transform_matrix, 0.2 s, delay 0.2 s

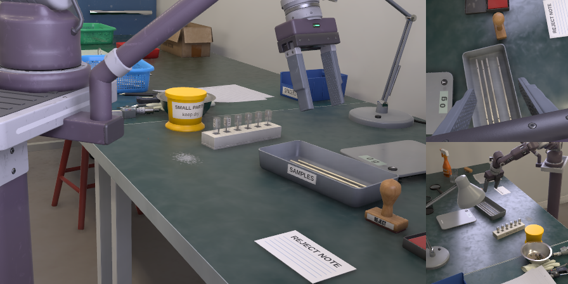R 464 -328 158, -22 -32 -92, -82 57 0, 70. Camera -510 -431 373, 91 28 -30, 31 -95 4
matrix: -0.523 -0.824 -0.218 0.464 -0.758 0.567 -0.324 -0.328 0.390 -0.004 -0.921 0.158; gripper: 0.070

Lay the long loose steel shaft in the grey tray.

done
